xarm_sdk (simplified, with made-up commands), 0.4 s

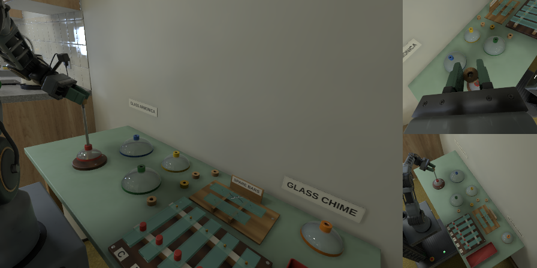R 365 328 264, 62 -61 -49, -70 -71 -1, 28. Camera 84 -444 439, 73 58 -36, 64 -76 8
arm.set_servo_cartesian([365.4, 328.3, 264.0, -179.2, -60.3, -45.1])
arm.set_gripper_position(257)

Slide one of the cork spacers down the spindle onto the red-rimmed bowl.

arm.set_servo_cartesian([366.0, 328.3, 207.3, -179.1, -60.0, -45.2])
arm.set_gripper_position(1)
